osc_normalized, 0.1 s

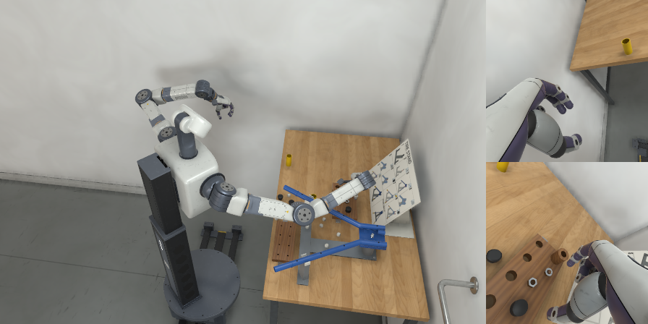R 710 -392 939, 10 0 -100, 62 78 6, 49, tips 15 2 125, 15 89 124, 6 43 75, -10 40 66, -21 39 60. L 438 321 1085, 0 0 -100, -99 15 0, 41, tips 15 -19 125, 23 -74 125, 7 -74 125, -10 -40 66, -21 -39 59. Base. Camera -468 -1176 2425, 40 59 -70, 81 -58 -3

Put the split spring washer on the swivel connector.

[0.019, 0.021, -0.024, 0.004, 0.014, -0.103, 0.28, 0.000, 0.052, 0.008, 0.003, -0.065, -0.020, 0.000, 0.001, -0.013, 0.001, 0.001, -0.009, -0.003, 0.000, -0.009, 0.000, 0.000, 0.000, 0.000, 0.000, 0.000, 0.16, 0.000, 0.000, 0.000, 0.000, 0.000, 0.000, 0.000, 0.000, 0.000, 0.000, 0.000, 0.000, 0.000, 0.000, 0.000, 0.000, 0.000, 0.000]
